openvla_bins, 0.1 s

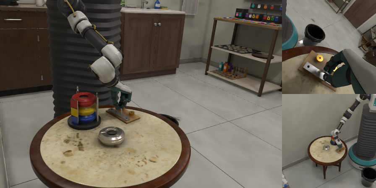R -98 54 1096, -6 92 38, 71 -22 66, 4, tips 15 37 125, 23 57 125, 7 56 126, -10 40 65, -21 39 59. Base. Camera 1030, 6 -92 -38

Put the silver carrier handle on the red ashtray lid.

128 120 125 128 128 128 0 128 128 128 129 127 128 128 128 128 128 128 127 128 128 128 128 128 128
